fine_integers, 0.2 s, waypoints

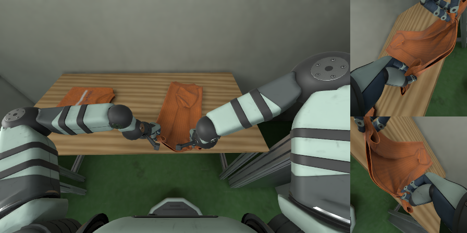R 393 -81 144, -15 -1 -99, 99 3 -15, 0, tips 12 30 104, 18 39 105, 3 41 106, -11 39 102. L 422 90 147, -9 3 -100, -91 41 9, 0, tips 14 -34 105, 18 -47 106, 4 -46 105, -11 -41 102. Base. Head 0 52. Camera 130 1 687, 61 0 -79, 0 -100 0
39298,-8088,14404,-21095,-21779,1719,0,1223,3011,10394,1794,3947,10457,334,4093,10594,-1072,3856,10176,42239,9045,14696,16721,-25873,-1113,8,1444,-3410,10458,1770,-4727,10596,407,-4629,10457,-1059,-4130,10218,0,0,0,-9,9061

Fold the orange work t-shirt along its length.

39536,-8221,16405,-20950,-21622,2005,0,1821,6808,8058,1415,1593,9045,461,2729,9778,-1066,3921,10212,42498,8996,16664,16535,-25720,-1602,0,1507,-5371,9617,1680,-3448,10071,410,-4134,10234,-1035,-4078,10200,13,0,1,16,9070
